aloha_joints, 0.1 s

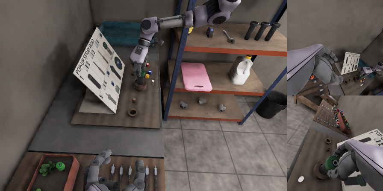R joints -5 33 82 70 -65 -76, 363 -400 986, -1 0 -100, 50 86 -1, 43, tips 15 17 124, 23 75 125, 5 75 125, -12 41 58, -27 39 53. L joints -3 32 109 93 -64 11, 431 192 1230, -24 -88 -42, -97 26 0, 52, tips 15 -14 125, 23 -80 126, 5 -81 125, -11 -40 66, -27 -37 60. Torso joints 777. Base. Camera 409 322 1563, -7 -68 -73, -100 5 4
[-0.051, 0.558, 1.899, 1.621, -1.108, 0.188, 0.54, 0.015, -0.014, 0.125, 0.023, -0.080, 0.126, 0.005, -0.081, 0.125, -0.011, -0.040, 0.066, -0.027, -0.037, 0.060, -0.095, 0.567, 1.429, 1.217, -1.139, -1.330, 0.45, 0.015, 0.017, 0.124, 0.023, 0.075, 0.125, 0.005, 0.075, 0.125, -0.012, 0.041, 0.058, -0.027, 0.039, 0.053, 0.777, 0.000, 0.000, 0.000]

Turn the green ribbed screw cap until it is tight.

[-0.053, 0.562, 1.902, 1.623, -1.105, 0.190, 0.54, 0.015, -0.013, 0.125, 0.024, -0.080, 0.126, 0.005, -0.081, 0.126, -0.011, -0.040, 0.066, -0.027, -0.037, 0.060, -0.248, 0.524, 1.569, 0.982, -0.814, -0.787, 0.29, 0.019, 0.059, 0.109, 0.021, 0.052, 0.119, 0.005, 0.052, 0.117, -0.011, 0.041, 0.057, -0.027, 0.039, 0.052, 0.777, 0.000, 0.000, 0.000]
